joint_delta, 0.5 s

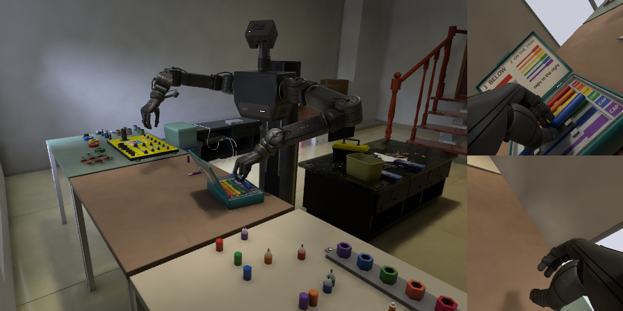R joints 102 52 -99 103 71 -62 47, 580 -201 218, 0 -1 -100, 98 17 0, 26, tips 12 20 105, 20 59 106, 5 58 105, -8 34 56, -18 33 50. L joints 68 73 -95 119 30 -27 54, 496 231 63, 23 -13 -96, -87 43 -26, 6, tips 13 -28 105, 19 -48 105, 6 -46 104, -8 -36 47, -19 -35 43. Torso joints 658. Base. Camera 1335 954 517, -71 -64 -31, -67 74 0

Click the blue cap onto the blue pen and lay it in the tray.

R500500500500500500500501t500500500i500500500r500500500l500500500 L477489494470485544486494t499485495i499504499m499509495r500500500l500500500
